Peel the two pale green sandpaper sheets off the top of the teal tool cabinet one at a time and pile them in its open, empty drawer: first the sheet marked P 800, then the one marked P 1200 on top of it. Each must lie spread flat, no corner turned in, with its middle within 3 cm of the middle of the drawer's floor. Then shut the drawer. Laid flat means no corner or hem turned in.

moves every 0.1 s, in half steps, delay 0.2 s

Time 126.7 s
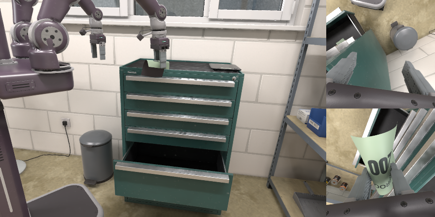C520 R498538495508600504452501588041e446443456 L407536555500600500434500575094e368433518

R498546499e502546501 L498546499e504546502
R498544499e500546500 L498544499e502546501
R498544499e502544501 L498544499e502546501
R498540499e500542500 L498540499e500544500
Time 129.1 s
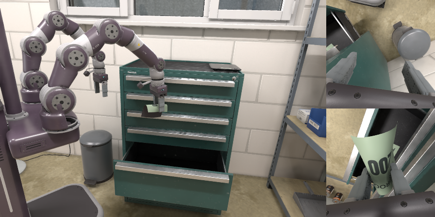C520 R498592496508600504452501588041e447497457 L407591555500600500434500575094e368487519

R498538499e500542500 L500538500e500542500
R498540499e500542500 L501540498e500544500
R499540497e502544501 L499540497e500544500
R501540498e502544501 L498540499e500542500
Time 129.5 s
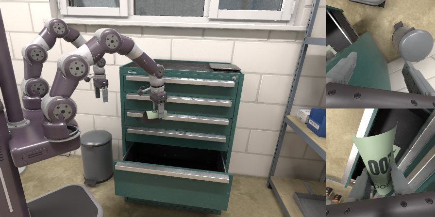C520 R498601496508600504452501588041e446505456 L407599555500600500434500575094e368495519

R498542499e502544501 L498542499e502544501
R498540499e500542500 L498540499e502542501
R498540499e500542500 L498540499e502542501
R500538500e500542500 L498538499e502542501
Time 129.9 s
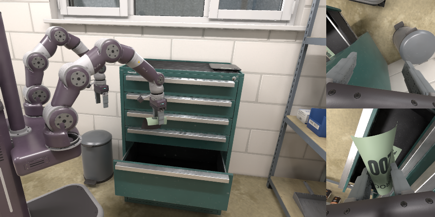C520 R498610495508600504452501588041e447514456 L407608555500600500434500575094e368504519

R498540499e502542501 L500540500e502542501
R498540499e502542501 L500540500e502542501
R498538499e500542500 L498540499e502542501
R500536500e500542500 L498538499e500542500
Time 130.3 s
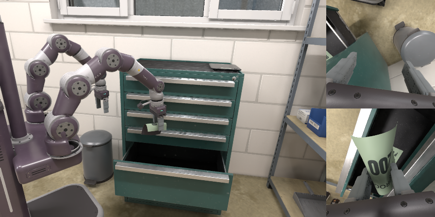C520 R498618495508600504452501588041e447523456 L407617555500600500434500575094e368513519

R500532500e498540499 L498532499e496540498
R498526499e498536499 L498526499e495536496
R498518499e498526499 L498518499e498526499
R498512499e500516500 L500512500e502516501
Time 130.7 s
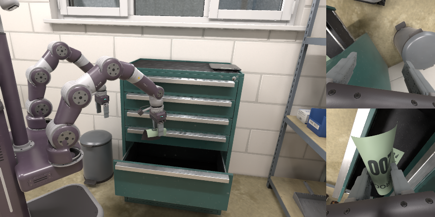C520 R498626496508600504452501588041e446531456 L407625555500600500434500575094e368521519

hold
hold
R498500499 L498500499
hold
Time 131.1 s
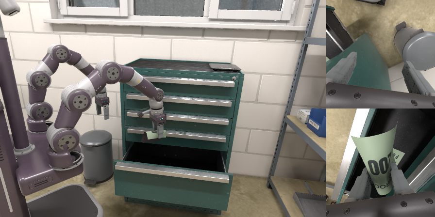C520 R498628496508600504452501588041e446535456 L407627555500600500434500575094e368525518

hold
R504508500501506498500
R511518501504512497500
R521532503506522496500
R529542505507530495500
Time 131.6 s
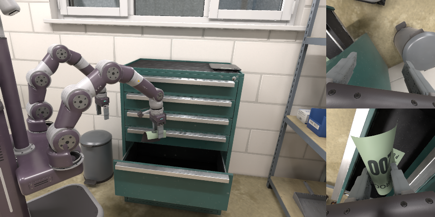C520 R498629496508600504453501588041e446535456 L407627555500600500434500575094e368525518

R533550505508536493500
R536554504508538493500
R538554505510538494500
R537558507511538492500
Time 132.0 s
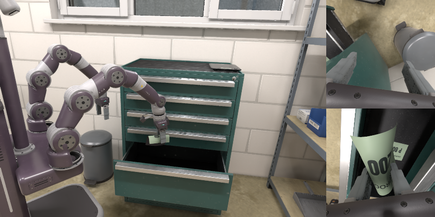C520 R504637497512599506471498596041e450540458 L407627555500600500434500575094e368525518

R539568512511538490500
R540580519513536491500
R539590530515528492500
R535598537515520492500
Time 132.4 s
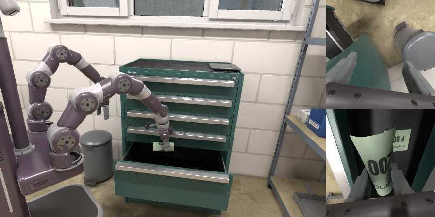C520 R511650499519598508498492600041e457549462 L407627555500600500434500575094e368525518

R530602543514512494500
R527604549516506494500
R527600551517500493500
R525600550517500493500
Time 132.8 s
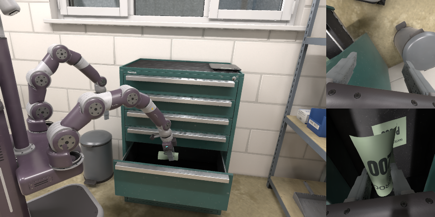C520 R519670506524596514513482597041e464566468 L407627555500600500434500575094e368525518

R524600552517500493500
R525598550516500494500
R522592546514500494500
R519582538512500494500
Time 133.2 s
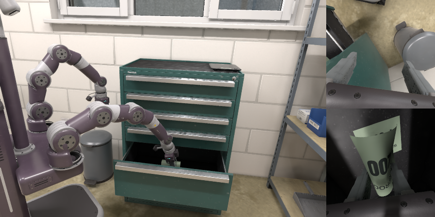C520 R524692516528593524514471595041e468589472 L407627555500600500434500575094e368525518

R512560517502500496500
R503538495494500499503
R498522481489498499500
R496516476487498500500
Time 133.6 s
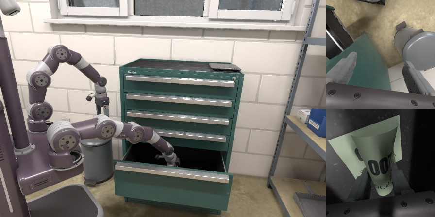C520 R527709523529591529514466593041e467613473 L407627555500600500434500575094e368525518

R494512475486500502500
R494512475486502502507
R497508479486500502500
R495506482488500501512
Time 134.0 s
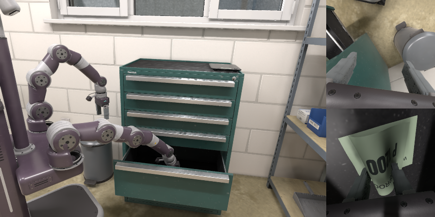C520 R527713519528594521513474596044e467617472 L407627555500600500434500575094e368525518

R498500490494500499500
R498498495497500501513
R498494499
R498492499500500500500
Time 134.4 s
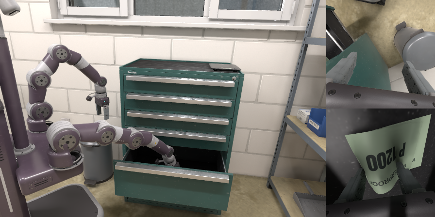C520 R526715515528595514513482597063e466619472 L407627555500600500434500575094e368525518

hold
hold
hold
hold
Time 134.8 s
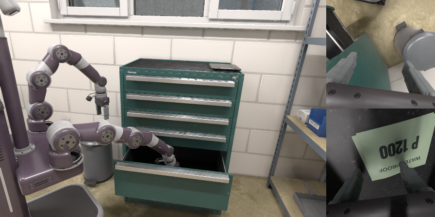C520 R526714515528595513513482598076e466618473 L407627555500600500434500575094e368525518

hold
R499496502
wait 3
R497482496
R498462495
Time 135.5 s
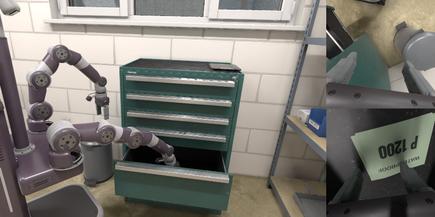C520 R526714516528595513513482598076e466618473 L407627555500600500434500575094e368525518

R497436492497500501500
R492418485496500505500
R486404473496500509500
R482404460495500515500
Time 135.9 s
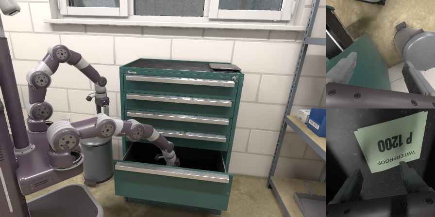C520 R526705514527595513513483598076e468608474 L407627555500600500434500575094e368525518

R481402453494498517500
R479402452493498519500
R473402456493498519500
R470400461494498517500
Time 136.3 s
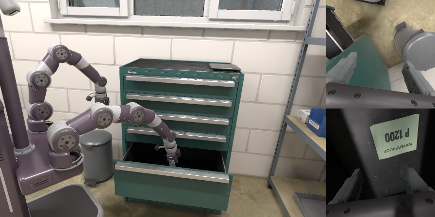C520 R523685507519598510514488598076e469585471 L407627555500600500434500575094e368525518

R465398472493500514500
R459398478494500513500
R455400487495500511500
R452400494496500509500
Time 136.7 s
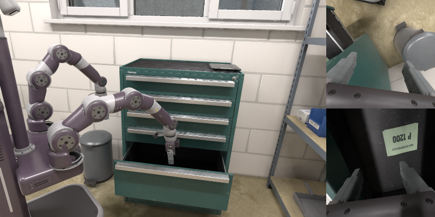C520 R517665500509599506514493599076e467566466 L407627555500600500434500575094e368525518

R452406499495500506500
R454416498495500506500
R465434499
R476456499
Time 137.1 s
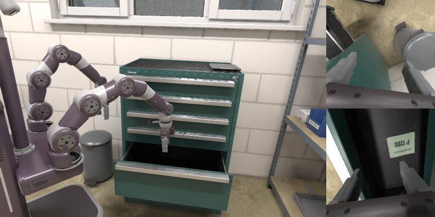C520 R508646498504600503514497599076e459551463 L407627555500600500434500575094e368525518

R488478501498500504500
R496490500
hold
hold
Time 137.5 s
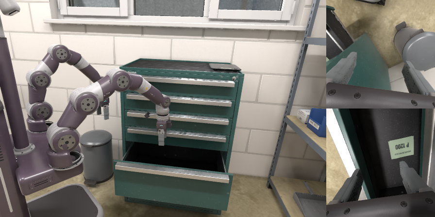C520 R504638498502600501515498599076e454544461 L407627555500600500434500575094e368525518

R496502485502500501493
R494506466503500499476
R492512438504500500500
R491516418507498499480
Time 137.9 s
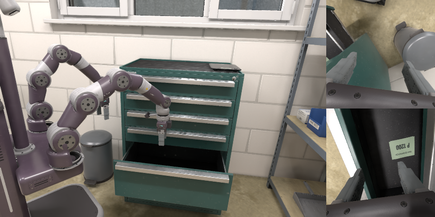C520 R504638496502600502515498599055e455544461 L407627555500600500434500575094e368525518

R489520404509498500500
R488522396509500500481
R489524395507500499500
R490528397507500499487
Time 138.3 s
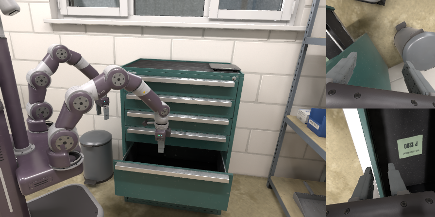C520 R502642479502600508514492599017e454540451 L407627555500600500434500575094e368525518

R491540413506500501500
R493552437504500500500
R497564465
R500570487
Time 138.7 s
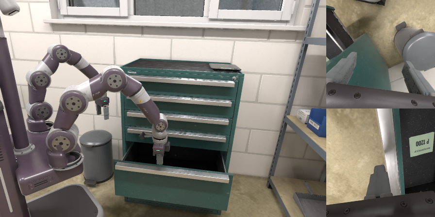C520 R501649460502599513514486598000e455538440 L407627555500600500434500575094e368525518

R501570503500500500500
R501560512
R501540521503500499500
R504520529
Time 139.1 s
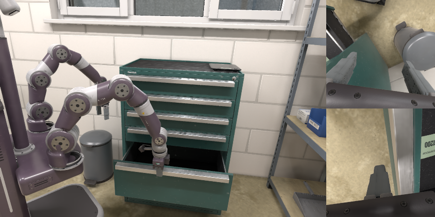C520 R501664457501599514514486598000e462547439 L407627555500600500434500575094e368525518

R504506533503500499500
R506500534504500497500
R505498540508500497500
R507498550512500497500
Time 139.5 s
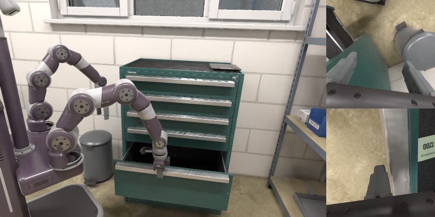C520 R501668463502599515514484598000e465552443 L407627555500600500434500575094e368525518

R511498570520500496500 L500500500
R514498582527500495500
R515498589529500494500
R515498589529500494500
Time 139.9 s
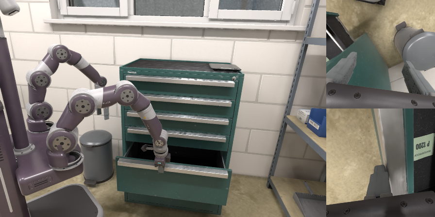C520 R503669475503597526514474596000e464554446 L407627555500600500434500575094e368525518

R514498587529500494500
R513498579527500495500
R512498572524500496500 L498498499
R512498568522498495500
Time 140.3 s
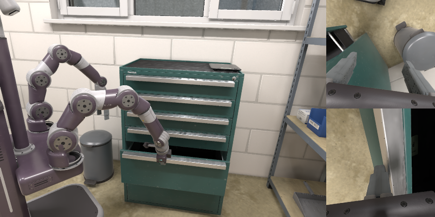C520 R506669493506589545513455588000e464560450 L407627555500600500434500575094e368525518

R511498561521500497500
R509496555520500496500
R507496546512500497500
R505496536
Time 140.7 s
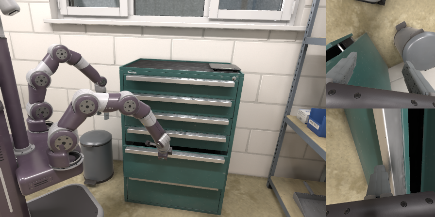C520 R508670507508581558512442580000e464567453 L407627555500600500434500575094e368525518

R504496529
R503496526
R503496526
R502498523
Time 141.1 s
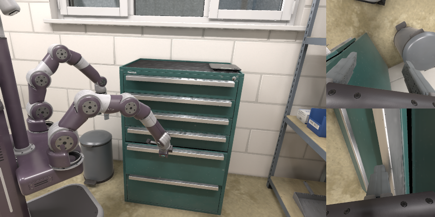C520 R509669514508579560511439578000e464570456 L407627555500600500434500575094e368525518

hold
hold
R498498499
hold
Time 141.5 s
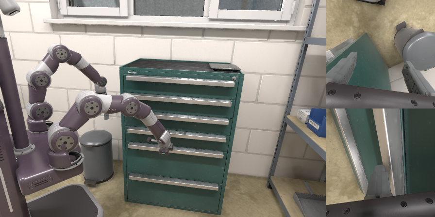C520 R509669518508579561511439578000e464571459 L407627555500600500434500575094e368525518

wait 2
R497498488497500501500
R496500471493500501500
R493500450483500503500
R488502434476500504538
R485500421471500504500
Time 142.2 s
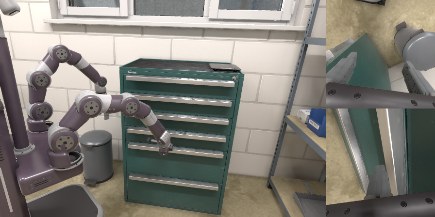C520 R509669515508580559511441580000e464570458 L407627555500600500434500575094e368525518

R484496414469500505540
R486494420469500505540
R487492431471500504540
R490494446478500505517
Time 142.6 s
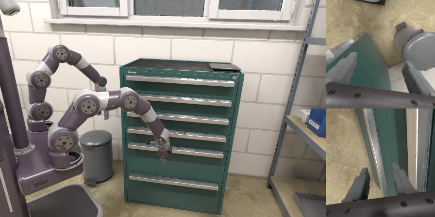C520 R507669500506590543513456589047e465562455 L407627555500600500434500575094e368525518

R493496463485500504500
R496498480
hold
hold
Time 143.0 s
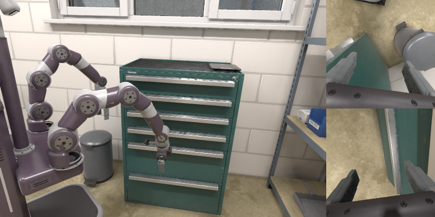C520 R505668489504596529513471595094e465557453 L407627555500600500434500575094e368525518

hold
hold
hold
hold
